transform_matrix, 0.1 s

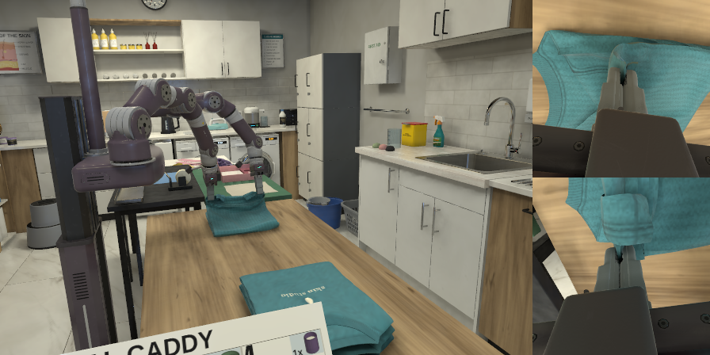R 340 237 903, 0 20 -98, 0 -98 -20, 6. L 564 227 905, 1 -26 -97, -1 -97 26, 5. Base. Camera 137 -1359 1346, 27 94 -22, 96 -29 -4
right matrix: 1.000 0.004 -0.003 0.340 0.004 -0.979 0.204 0.237 -0.002 -0.204 -0.979 0.903; gripper: 0.006
left matrix: 1.000 -0.008 0.007 0.564 -0.006 -0.966 -0.260 0.227 0.009 0.260 -0.966 0.905; gripper: 0.005
base: 0.000 0.000 0.000

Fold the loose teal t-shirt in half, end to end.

right matrix: 1.000 0.003 -0.005 0.339 0.004 -0.981 0.194 0.248 -0.004 -0.194 -0.981 0.884; gripper: 0.004
left matrix: 1.000 -0.008 0.009 0.564 -0.006 -0.966 -0.259 0.239 0.011 0.259 -0.966 0.886; gripper: 0.002
